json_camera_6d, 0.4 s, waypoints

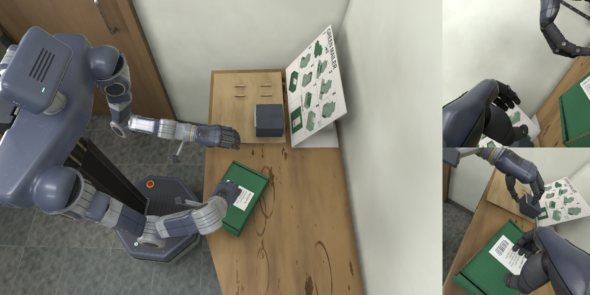R 8 177 1048, 9 43 90, 36 -85 38, 43, tips 15 18 124, 21 76 125, 4 76 125, -12 76 122, -28 78 109. L 38 -4 1115, 78 24 58, -60 3 80, 40, tips 15 -19 124, 21 -75 126, 4 -75 126, -13 -75 121, -28 -77 109. Base. Camera 2022, -8 -46 -89
{"right": {"position": [0.008, 0.177, 1.048], "rotation": [-0.928, -0.288, 0.237, 0.361, -0.853, 0.376], "gripper": 0.043, "thumb": [0.015, 0.018, 0.124], "index": [0.021, 0.076, 0.125], "middle": [0.004, 0.076, 0.125], "ring": [-0.012, 0.076, 0.122], "little": [-0.028, 0.078, 0.109]}, "left": {"position": [0.038, -0.004, 1.115], "rotation": [-0.173, 0.971, -0.164, -0.598, 0.029, 0.801], "gripper": 0.040, "thumb": [0.015, -0.019, 0.124], "index": [0.021, -0.075, 0.126], "middle": [0.004, -0.075, 0.126], "ring": [-0.013, -0.075, 0.121], "little": [-0.028, -0.077, 0.109]}, "base": [0.000, 0.000, 0.000]}

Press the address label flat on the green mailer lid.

{"right": {"position": [-0.013, 0.223, 1.007], "rotation": [-0.891, -0.367, 0.266, 0.445, -0.822, 0.356], "gripper": 0.056, "thumb": [0.015, 0.013, 0.124], "index": [0.021, 0.081, 0.125], "middle": [0.004, 0.081, 0.126], "ring": [-0.012, 0.081, 0.122], "little": [-0.028, 0.084, 0.109]}, "left": {"position": [0.061, -0.027, 1.116], "rotation": [-0.171, 0.970, -0.175, -0.634, 0.028, 0.773], "gripper": 0.053, "thumb": [0.015, -0.014, 0.124], "index": [0.021, -0.079, 0.126], "middle": [0.004, -0.079, 0.126], "ring": [-0.013, -0.080, 0.122], "little": [-0.028, -0.082, 0.109]}, "base": [0.000, 0.000, 0.000]}
